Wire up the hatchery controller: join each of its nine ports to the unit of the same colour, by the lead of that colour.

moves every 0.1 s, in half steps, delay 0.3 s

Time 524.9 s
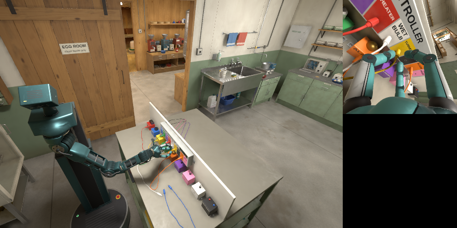C534 R501724461588524541548452426025t500479653i518510652m482510652e400734420

hold
hold
hold
Rt500497501i502501501m498501501
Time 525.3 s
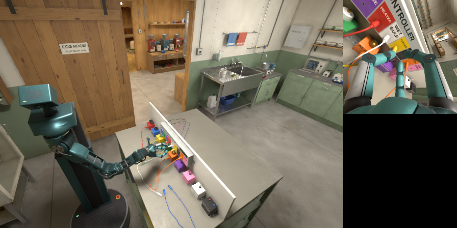C534 R495720459588524541547452426025t500480652i518510652m482510652e398735419

Rt500482505i515509505m485509505
Rt500459506i535520506m465520506
Rt500447500i547527500m453527500
Rt500459496i540523495m460523495
Rt500474494
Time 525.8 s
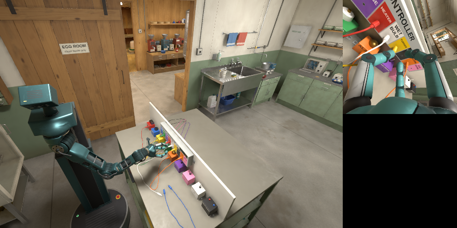C534 R495720459588524541547452426045t500468656i526515656m474515656e398735419

hold
hold
hold
Rt500501500
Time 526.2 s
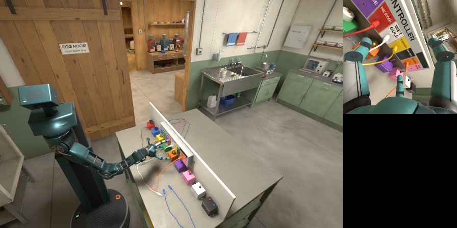C534 R495720459588524541548452426147t500417653i571541653m429541654e398735419

R497496503498500496500t500512500i495497500m504498500
R494492510495496490500t500514500i490494500m509495500
R487486521490492484500t500511500i490494500m509495500
R483478530485488477500t500507500i490495500m509495500
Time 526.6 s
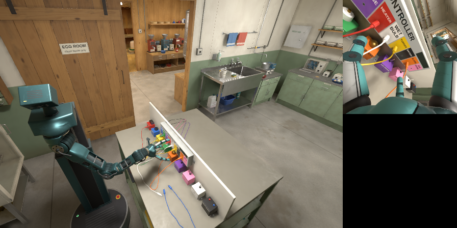C534 R495720459588524541547452426148t500416652i572542652m428542653e398735419

R480474536484486473500t500505500i490494500m509495500
R479474537483486470500t500504500i490494500m509495500
R478474539482486469500t500505500i490494500m509495500
R477472536482486469500t500507500i490494500m509495500
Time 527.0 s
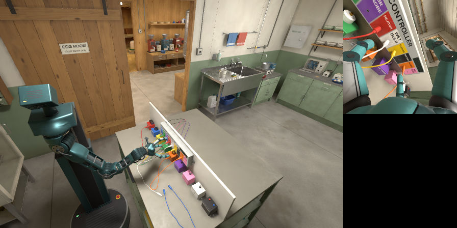C534 R492716464588515545545440434122t500431653i560534653m439535653e396736421

R479472537482486469500t500508500i490494500m509495500
R479472537483486470500t500508500i490494500m509495500
R478472539483486470500t500508500i490494495m509495500
R479472537482486469500t500508500i490494490m510494496
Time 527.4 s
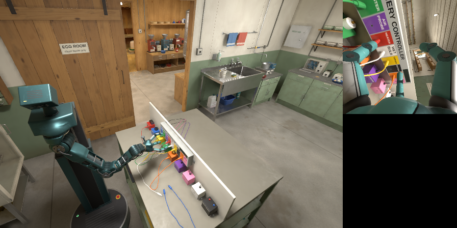C534 R487710472585502553535423447099t500438653i547527653m450529653e394738424

R479474537482486469500t500508500i490494486m510494491
R480472536483486470500t500510498i490494488m510494487
R479472537483484470500t500512492i491495493m510494487
R479472537481486470500t500512489i497498498m510494492
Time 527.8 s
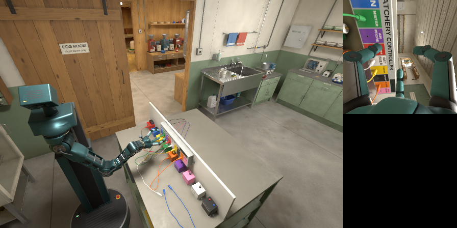C534 R483705479579492561523412459077t500447653i535520648m460523652e393738426

R479472537481486470500t500512486i497498499m503498496
R480470538483486470500t500511491i498499500m503498499
R480472538483486470500t500508495m502499500
R479472537482486469500t500502503i493496497m508495497
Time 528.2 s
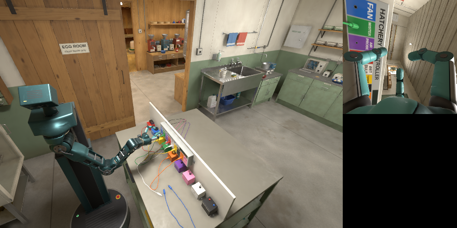C534 R478698488568483572504403474046t500463644i525514637m475515637e394737430

R480470536482486469500t500493504i499500500m501499500
R479470537483484470500t500498499
R479472537482486472500t500504496
R479472537482486472500t500506497
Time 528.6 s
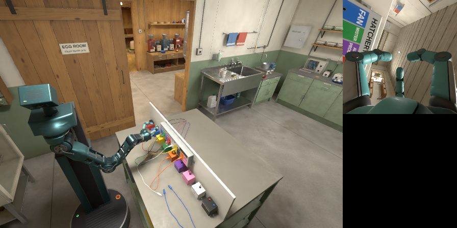C534 R473692497555479581483402486034t500471639i520512635m479512635e396735434

R480472538482486469500
R480470538482486469500
R479470537483486470500
R480470536483486470500
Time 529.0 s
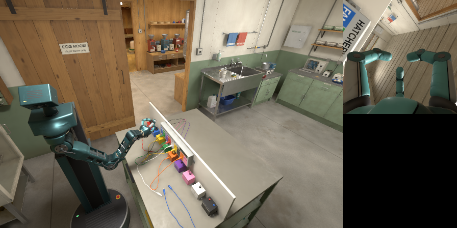C534 R468686505542479589463407495036t500473636i522513636m477513636e399732438

R480470538482486469500
R480470538482486469500
R479470537482486472500
R480470536482486472500
